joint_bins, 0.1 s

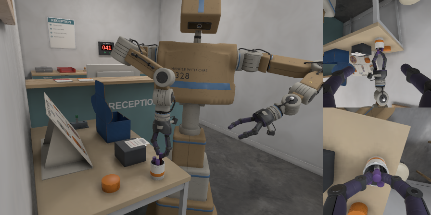R joints 97 7 -118 89 -62 7 122, 391 -124 101, 0 0 -100, 65 76 0, 11, tips 0 -14 145, 0 13 146. L joints 77 73 -104 121 -19 18 -34, 330 174 200, 15 -85 -50, 98 17 1, 84, tips 0 51 146, 0 -50 146. Torso joints 560. Base. Camera 1120 -51 494, -96 -10 -26, -12 99 4

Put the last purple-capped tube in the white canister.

126 127 127 126 129 127 127 0 128 128 128 128 128 128 128 128 128 128 128 128 128 169 128 128 128 128 128 128 128 128 128 128
